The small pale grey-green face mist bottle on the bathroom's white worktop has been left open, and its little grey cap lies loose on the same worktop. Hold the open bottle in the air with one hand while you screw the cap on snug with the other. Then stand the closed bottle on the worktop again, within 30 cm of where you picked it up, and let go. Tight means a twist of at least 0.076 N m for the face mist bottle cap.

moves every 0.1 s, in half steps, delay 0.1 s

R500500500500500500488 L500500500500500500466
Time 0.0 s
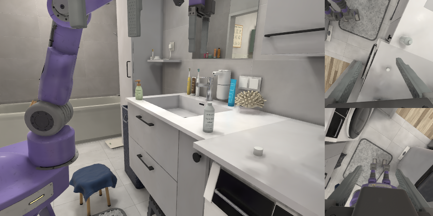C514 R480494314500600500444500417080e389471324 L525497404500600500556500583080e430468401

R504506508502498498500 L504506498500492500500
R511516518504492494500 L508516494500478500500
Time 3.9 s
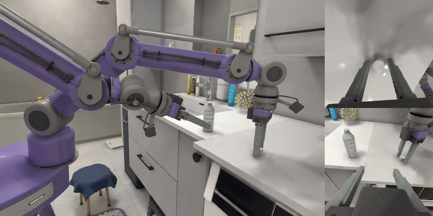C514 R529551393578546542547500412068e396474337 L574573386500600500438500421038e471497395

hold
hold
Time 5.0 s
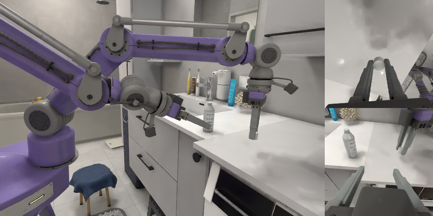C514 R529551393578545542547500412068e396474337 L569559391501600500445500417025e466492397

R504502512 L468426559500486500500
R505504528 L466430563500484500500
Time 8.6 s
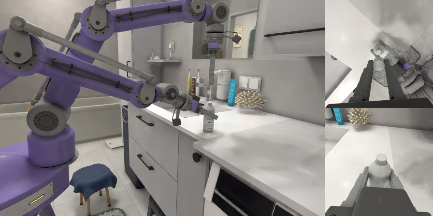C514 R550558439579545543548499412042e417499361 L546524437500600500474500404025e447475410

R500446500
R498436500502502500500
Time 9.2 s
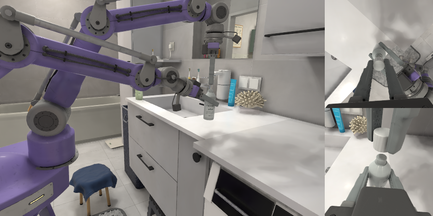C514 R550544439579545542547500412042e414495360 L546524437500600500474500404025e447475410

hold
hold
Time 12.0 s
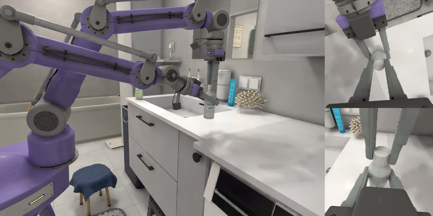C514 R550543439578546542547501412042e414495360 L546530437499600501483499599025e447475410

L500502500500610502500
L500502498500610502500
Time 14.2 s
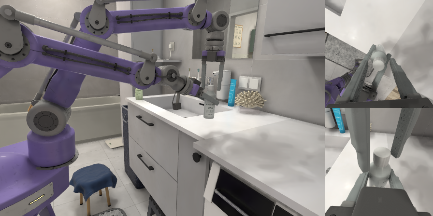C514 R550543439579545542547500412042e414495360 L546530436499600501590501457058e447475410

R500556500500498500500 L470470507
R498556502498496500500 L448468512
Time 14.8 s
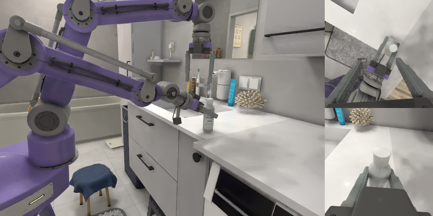C514 R550557439578545544550499413042e417499361 L532523439499600501590501457080e434469407

L462496509
L476498505
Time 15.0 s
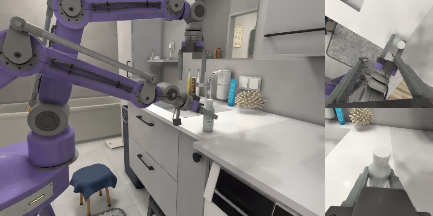C514 R550558439578545544550499413042e417499361 L525522441499600501590501457080e428467405

L488500504
hold
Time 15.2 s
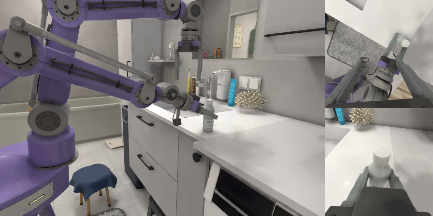C514 R550558439578545544550499413042e417499361 L523522441499600501590501457080e426466405

hold
hold
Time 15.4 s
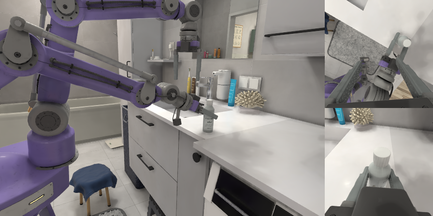C514 R550558439578545544550499413042e417499361 L522522442499600501590501457080e426466405

R500500500500500500515
hold
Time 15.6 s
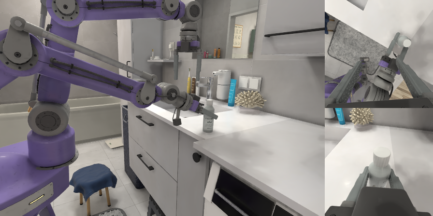C514 R550558439578545544550499413042e417499361 L522522442499600501590501457080e426466405

hold
hold
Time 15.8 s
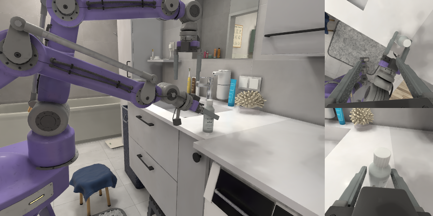C514 R550558439578545544550499413057e417499361 L522522442499600501590501457080e426466405

R492500494500502500524
R479500485500504498500
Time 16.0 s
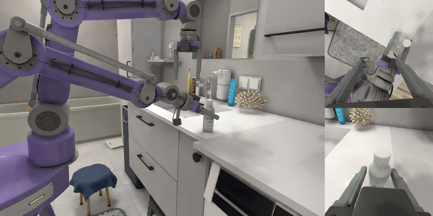C514 R550558439578545544549499413064e417499361 L522522442499600501590501457080e426466405

R459498476
R441494468
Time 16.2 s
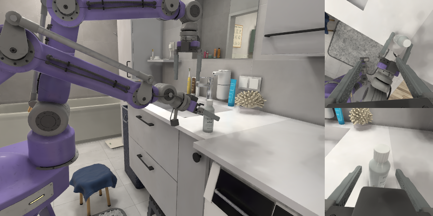C514 R547558437579545543548499412080e416497360 L522522442499600501590501457080e426466405

R431488461
R427484461
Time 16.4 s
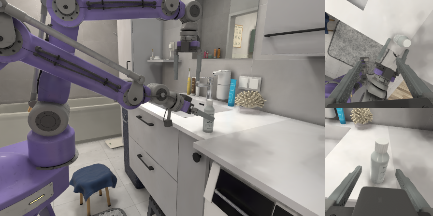C514 R540557434579544543548499412080e412492357 L522522442499600501590501457080e426466405

R431482463
R437482466
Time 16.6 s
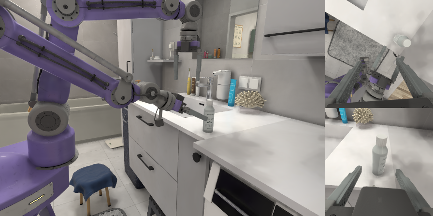C514 R532555430579544543548499412080e407485354 L522522442499600501590501457080e426466405

R451484472
R467488483
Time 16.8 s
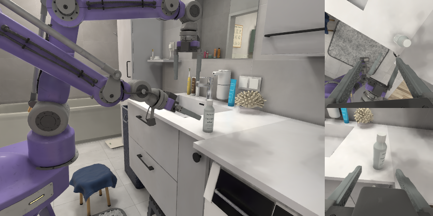C514 R526553426579544543548499412080e402481351 L522522442499600501590501457080e426466405

R482494491 L500500500
hold
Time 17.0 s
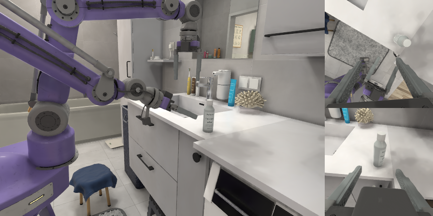C514 R523552424579544543548499412080e399478349 L522522442499600501590501457080e426466405

hold
R500500500
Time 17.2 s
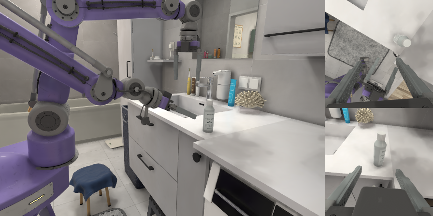C514 R523552424579545543548499412080e398477348 L522522442499600501590501457080e426466405

hold
hold
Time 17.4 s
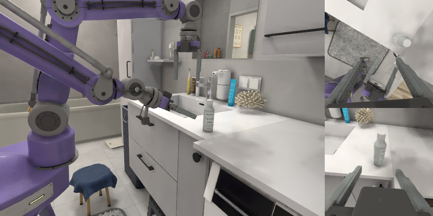C514 R522552424579545543548499412080e398477348 L522522442499600501590501457080e426466405

hold
hold
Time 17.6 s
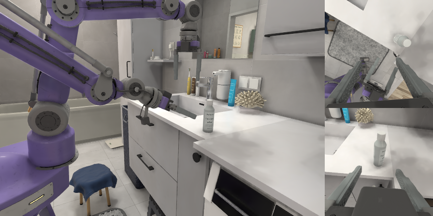C514 R522552424579545543548499412080e398477348 L522522442499600501590501457080e426466405

hold
hold
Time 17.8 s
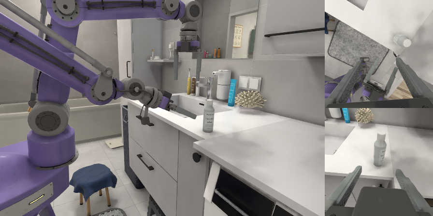C514 R522552424579545543548499412080e398477348 L522522442499600501590501457080e426466405

done
